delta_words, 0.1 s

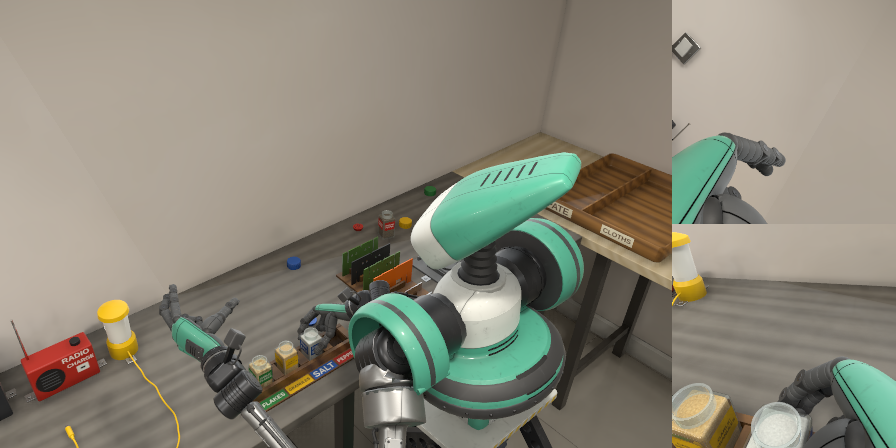R -69 1068 1066, -50 76 -41, -63 1 78, 44, tips 15 14 124, 23 73 125, 6 73 125, -10 43 56, -22 42 51. L -255 739 852, 5 -2 100, 98 18 -4, 96, tips 15 12 123, 23 -106 124, 6 -106 125, -10 -40 66, -21 -39 60. Base. Camera 1130, 0 56 83, 100 0 0

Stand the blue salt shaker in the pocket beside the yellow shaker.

R up 8 tipaway 0 open 11t500494499i501508500m500508500r500498503l500499503 Lt500500500i499500500m500500500r500500500l500500500 B500500500
